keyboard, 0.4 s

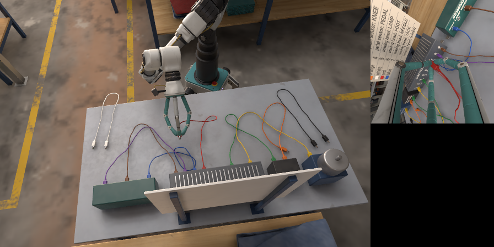R -70 835 423, 7 62 -78, -5 78 62, 8, tips 0 -7 197, 11 5 199, -11 2 199. Base. Camera 1039, -5 87 49, 100 6 0

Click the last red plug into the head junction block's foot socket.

> a91 r4 s10 k2 q2 z4
